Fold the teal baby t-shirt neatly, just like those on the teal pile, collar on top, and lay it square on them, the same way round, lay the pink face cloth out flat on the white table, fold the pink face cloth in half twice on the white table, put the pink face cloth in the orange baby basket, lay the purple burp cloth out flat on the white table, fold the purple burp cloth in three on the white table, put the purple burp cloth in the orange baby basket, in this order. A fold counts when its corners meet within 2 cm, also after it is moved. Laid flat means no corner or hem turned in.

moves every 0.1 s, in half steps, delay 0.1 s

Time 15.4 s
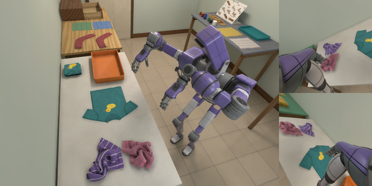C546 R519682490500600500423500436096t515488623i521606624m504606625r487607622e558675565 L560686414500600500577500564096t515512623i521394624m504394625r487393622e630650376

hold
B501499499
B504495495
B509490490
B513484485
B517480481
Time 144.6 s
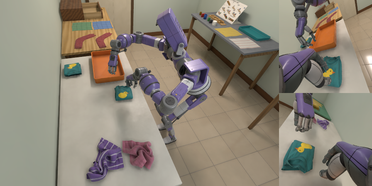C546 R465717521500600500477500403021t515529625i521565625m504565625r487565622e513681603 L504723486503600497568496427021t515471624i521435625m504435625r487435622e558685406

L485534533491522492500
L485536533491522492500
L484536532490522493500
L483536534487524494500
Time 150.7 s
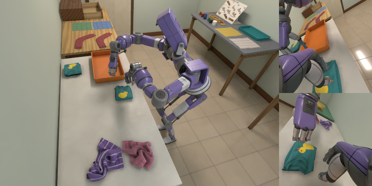C546 R466719519500600502483502401035t515522625i521572625m504572625r487572622e511681600 L502724495507599489558487419021t515471624i521435625m504435625r487435622e548684416

R506508483503492499500 L523474424505482503500e566486443
R510510478503490499500 L519474427505482503500
R515512469503490499500 L516474427504484505500
R518514462504490501500 L516476427504484505500
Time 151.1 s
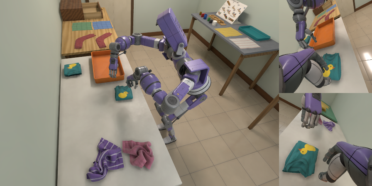C546 R467721515501600504489504401035t515522625i521572625m504572625r487572622e509682596 L506718479505600494569492428021t515471624i521435625m504435625r487435622e562682403

R523514458504488501500e485496469 L515476426504486505500
R526516453504486501500 L513478425505486503500
R528516449504486501500 L511480424503486502500
R529520448504486501500 L510480423502486504500
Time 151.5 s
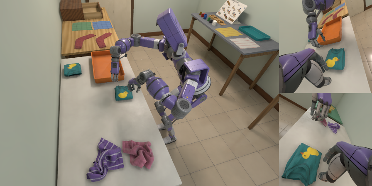C546 R472724506500600507498507400035t515522625i521572625m504572625r487572622e506682590 L509713463502600498577497436021t515471624i521435625m504435625r487435622e576680396

R529522448504486501500 L510480423502486504500
R529524448506486499500 L510480423501486503500
R530526450504488501500 L509480424500486500500
R528528454504490501500 L507480426500484500500e546486492
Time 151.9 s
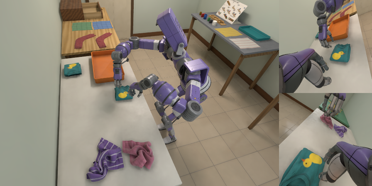C546 R478728495499599511508511401035t515522625i521572625m504572625r487572622e503684581 L511709447500600500583500444021t515471624i521435625m504435625r487435622e589679391

R526532457504490501500 L506480425500484500500e542486494
R526536457503488499500 L504480424500486500500e539492495
R524536463502490501500 L503486433500488500500e531494496
R521536468502492501500e496508469 L502488442500488500500
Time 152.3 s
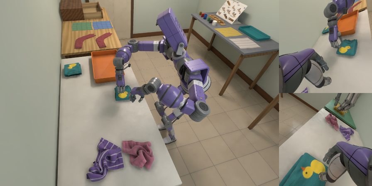C546 R484735486498599514515514402035t515522625i521572625m504572625r487572622e502686572 L513705432500600500588500453021t515471624i521435625m504435625r487435622e598677390

R516528475502494501500e497502475 L501488455500490500500
R512520482e499506483 L499492468
L498496484498498499500
R502504497 L499498494
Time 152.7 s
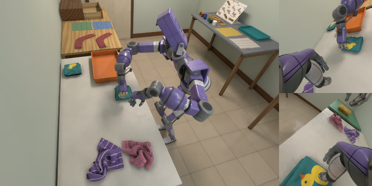C546 R487741481497599515520516403035t515522625i521572625m504572625r487572622e501688567 L513702422500600500591500459021t515471624i521435625m504435625r487435622e602676390

hold
R500500500
hold
R499502502
R499506502
